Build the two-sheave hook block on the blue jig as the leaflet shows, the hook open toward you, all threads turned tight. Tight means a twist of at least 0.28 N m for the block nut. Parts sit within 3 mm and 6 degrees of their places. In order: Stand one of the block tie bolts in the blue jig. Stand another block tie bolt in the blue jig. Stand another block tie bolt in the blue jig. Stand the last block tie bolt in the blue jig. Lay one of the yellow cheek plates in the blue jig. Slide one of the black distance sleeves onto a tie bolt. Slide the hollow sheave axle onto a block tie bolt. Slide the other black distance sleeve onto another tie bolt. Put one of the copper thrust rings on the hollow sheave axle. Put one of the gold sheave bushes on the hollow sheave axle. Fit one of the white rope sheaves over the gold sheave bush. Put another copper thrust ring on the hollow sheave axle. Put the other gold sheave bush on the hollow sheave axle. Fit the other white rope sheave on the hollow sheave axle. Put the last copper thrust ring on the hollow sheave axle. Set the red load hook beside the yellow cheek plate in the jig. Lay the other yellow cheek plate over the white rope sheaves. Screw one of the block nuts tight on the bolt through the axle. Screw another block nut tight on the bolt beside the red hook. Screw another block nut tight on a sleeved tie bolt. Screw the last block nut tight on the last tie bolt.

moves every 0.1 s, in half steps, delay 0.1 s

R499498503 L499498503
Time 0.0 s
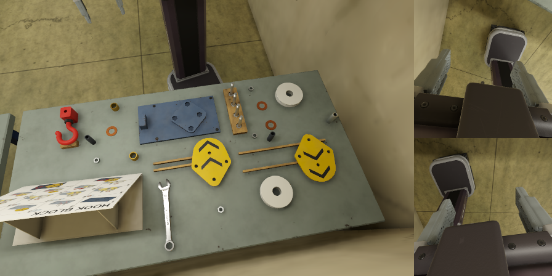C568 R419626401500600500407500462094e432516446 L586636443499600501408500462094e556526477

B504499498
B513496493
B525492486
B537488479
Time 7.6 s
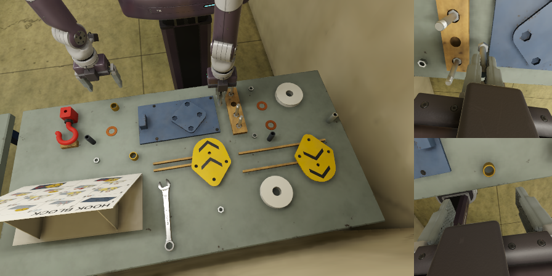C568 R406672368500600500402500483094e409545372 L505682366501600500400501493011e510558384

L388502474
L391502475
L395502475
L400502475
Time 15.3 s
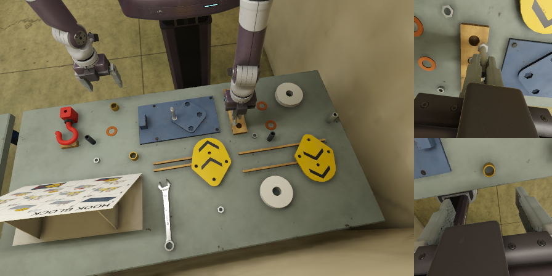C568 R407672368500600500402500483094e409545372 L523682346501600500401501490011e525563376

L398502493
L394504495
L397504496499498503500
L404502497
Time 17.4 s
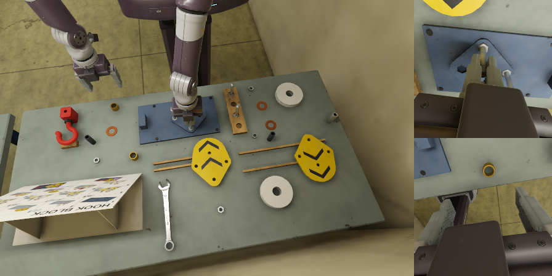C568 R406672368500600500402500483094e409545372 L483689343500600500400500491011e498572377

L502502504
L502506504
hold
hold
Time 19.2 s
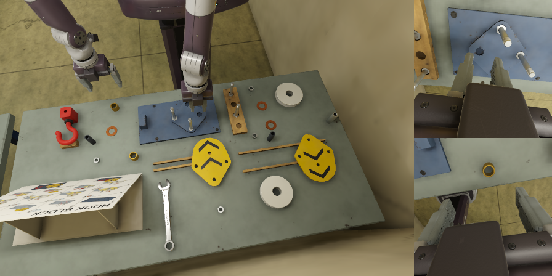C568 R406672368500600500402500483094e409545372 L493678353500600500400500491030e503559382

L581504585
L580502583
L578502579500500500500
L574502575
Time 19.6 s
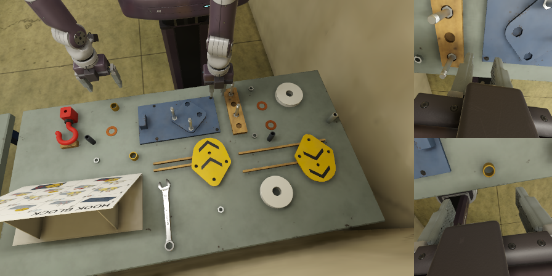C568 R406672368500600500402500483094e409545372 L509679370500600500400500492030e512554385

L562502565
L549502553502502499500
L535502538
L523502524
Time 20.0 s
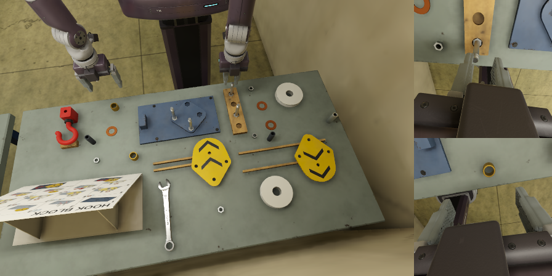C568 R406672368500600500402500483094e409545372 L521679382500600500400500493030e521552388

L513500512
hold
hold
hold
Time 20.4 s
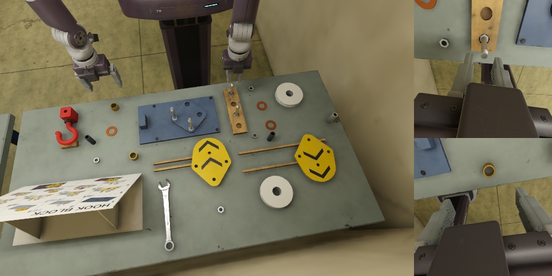C568 R406672368500600500402500483094e409545372 L523680384500600500400500493030e524552388

L499508498
L498518496
L499534498
L501544502
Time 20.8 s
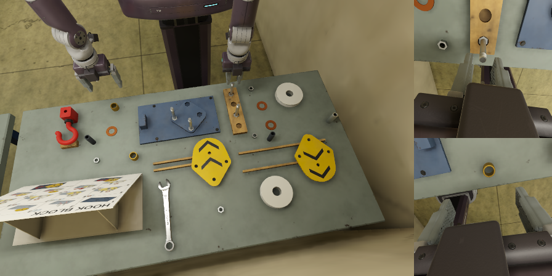C568 R406672368500600500402500483094e409545372 L523684383500600501400500493030e523556386

L501542502498500501500
L501528502
L501512502
hold
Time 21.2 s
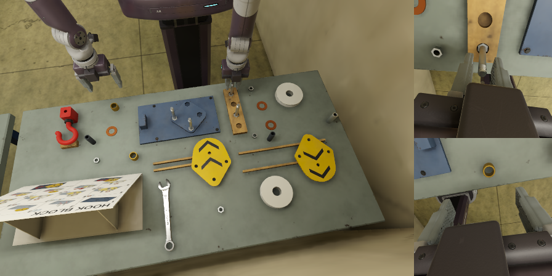C568 R406672368500600500402500483094e409545372 L523690383500600500400500493030e523563383

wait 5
L501498502
hold
hold
L501500502500500500470
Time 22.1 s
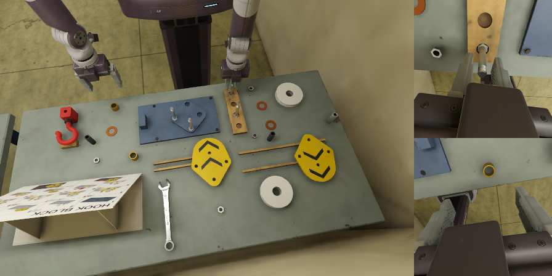C568 R406672368500600500402500483094e409545372 L523690383500600500400500493030e523563383

hold
hold
hold
hold
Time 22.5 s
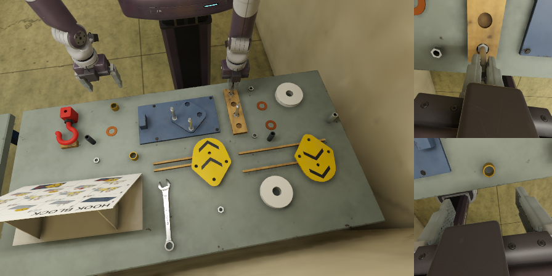C568 R406672368500600500402500483094e409545372 L523690383500600500400500493011e523563383

hold
L501480502
L496464500
L478458496
L457464490
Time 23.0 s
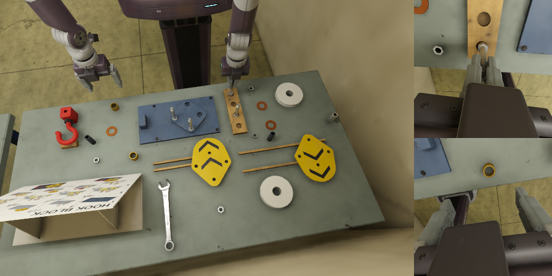C568 R407672368500600500402500483094e409545372 L521685383500600500400500493011e521557386

Re501500502 L431480483e439482490
L412494477
L401504474
L399506473
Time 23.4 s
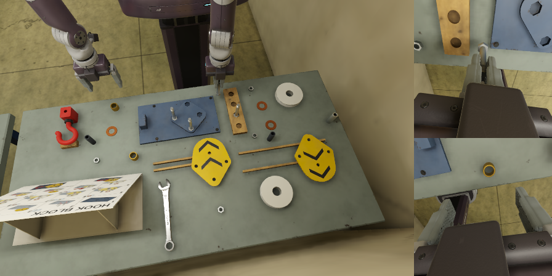C568 R406672368500600500402500483094e409545373 L507682379500600500400500493011e510555385

L400502475
L407500475
R502498504 L420502480
L436502485
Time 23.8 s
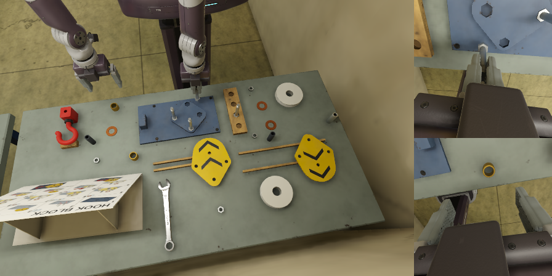C568 R406672368500600500402500483094e409545373 L485683372501600500400501493011e493558387

L457500490
L472500494
hold
hold
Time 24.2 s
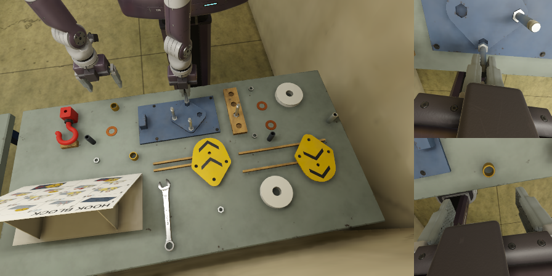C568 R406672368500600500402500483094e409545373 L478684370500600500400500493011e489560388

L501498502
hold
L501500502
L503508501500502500500
L504516500
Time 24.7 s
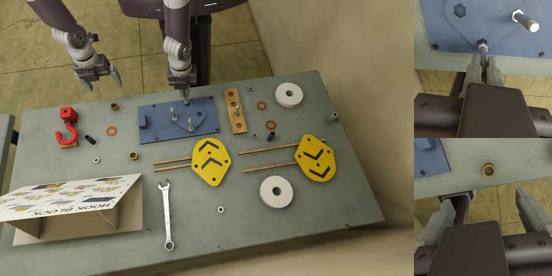C568 R406672368500600500402500483094e409545373 L478684370500600500400500493011e489560388

L504516500
L503510501
L501506502
L502506504
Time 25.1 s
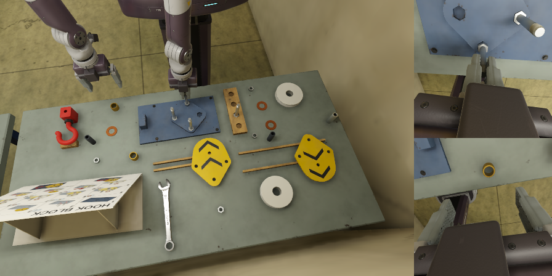C568 R406672368500600500402500483094e409545373 L478687370500600500400500494011e489563386

hold
hold
hold
L501502502
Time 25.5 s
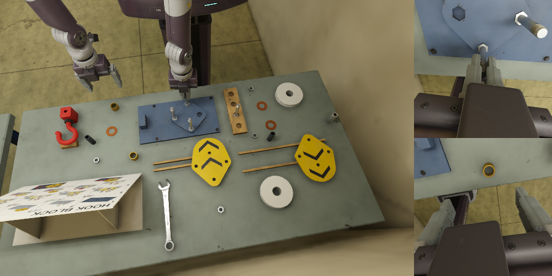C568 R406672368500600500402500483094e409545373 L478688370500600500400500494011e489564386

L501506502
hold
L501500502
hold
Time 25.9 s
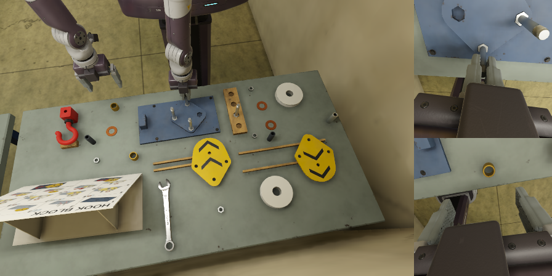C568 R406672368500600500402500483094e409545373 L478689370500600500400501494011e489565386

hold
L501500502499502503519
hold
L502498504500500500500
L502498504
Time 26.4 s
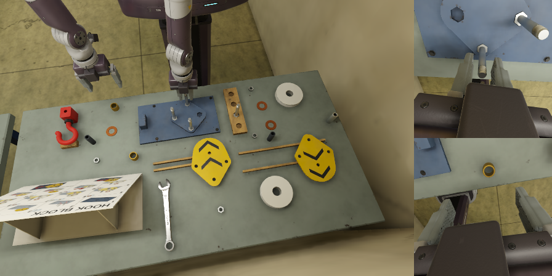C568 R406672368500600500402500483094e409545373 L478690370500600500400500495030e489565386

hold
hold
L501480502
L505460502
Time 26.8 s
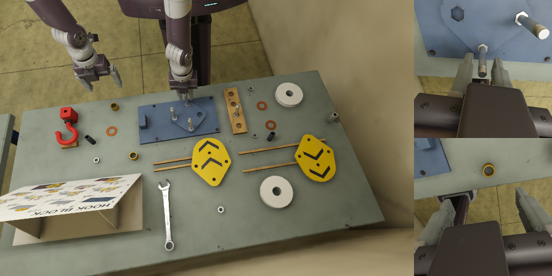C568 R406672368500600500402500483094e409545373 L478689370500600500400500495030e489565386

L521444498
L541442493
L567462486500498500500
L589486482
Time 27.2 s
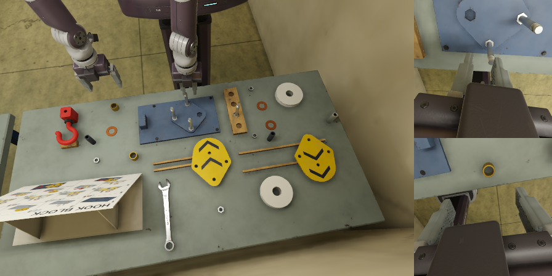C568 R406672368500600500402500483094e409545373 L484678369499600500400499494030e494555388

L606496480502498499500
L611500480501496497500
L608500479499496498500
L600498481
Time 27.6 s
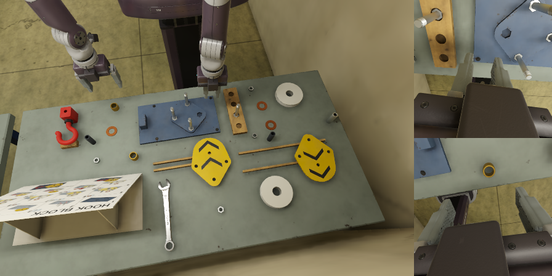C568 R406672368500600500402500483094e409545373 L505678364499600501400499492030e508553383

L584498484499498498500
L570500487
L558502491
L547504492
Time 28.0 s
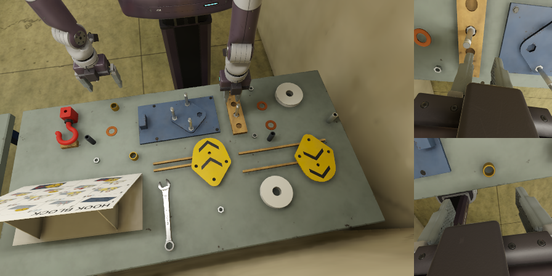C568 R406672368500600500402500483094e409545373 L522678361499600500400499491030e522553381

L535508494
L523510497499498498500
L513506500
hold
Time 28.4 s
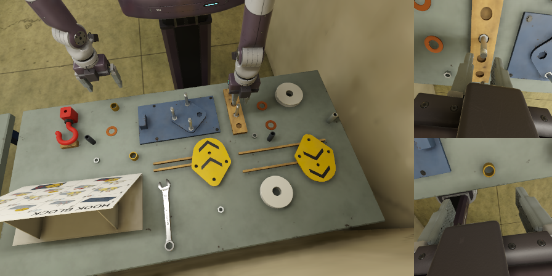C568 R406672368500600500402500483094e409545373 L528680359500600500400500490030e528555379

hold
hold
L497508499
L495520498
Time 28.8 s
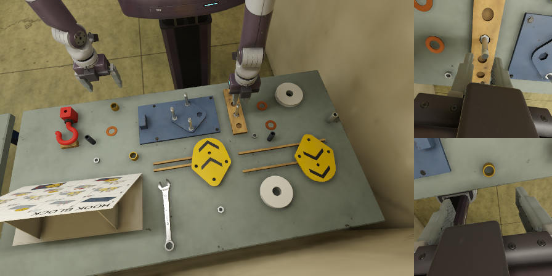C568 R406672368500600500402500483094e409545373 L528680359500600500400500490030e528555379

L496536500
L500546500
L501540502
L501526502
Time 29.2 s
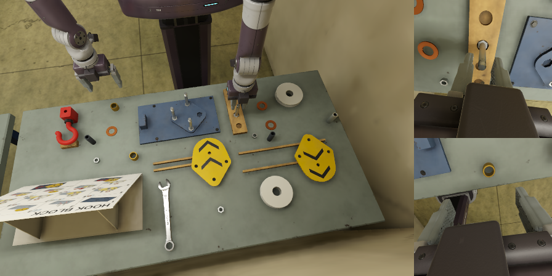C568 R406672368500600500402500483094e409545373 L527689359500600500400500490030e527564376

L501512502
hold
hold
hold
L501498502500500500470
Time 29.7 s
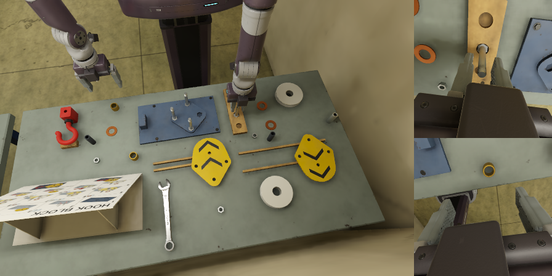C568 R406672368500600500402500483094e409545373 L527691359500600500400500490030e527565375

hold
hold
hold
hold
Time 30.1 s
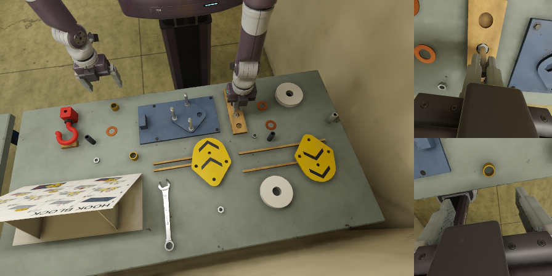C568 R406672368500600500402500483094e409545373 L527690359500600500400500490011e527565375

hold
L501480502
L496462502
L477458503
L453466504
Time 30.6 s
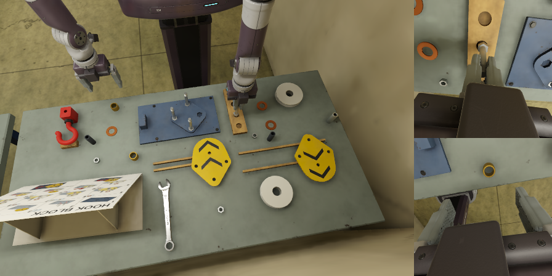C568 R406672368500600500402500483094e409545373 L525685359500600500400500490011e525560377

L425480502
L406496500
L400504501
L403504502
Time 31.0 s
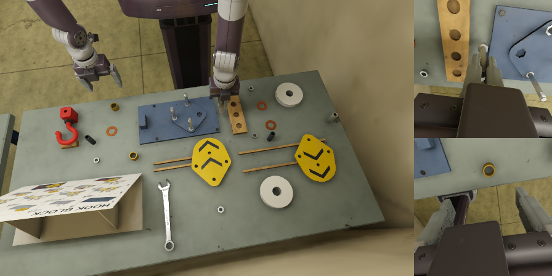C568 R406672368500600500402500483094e409545373 L507683359501600500400501490011e511559379

L417504504
L435504504
L454500503
L470500502
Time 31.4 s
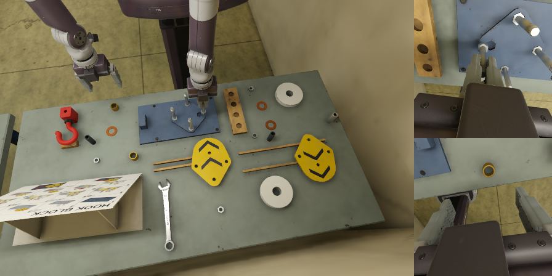C568 R406672368500600500402500483094e409545373 L494684359501600500400501490011e503560380

L486500503
hold
L501498502
hold
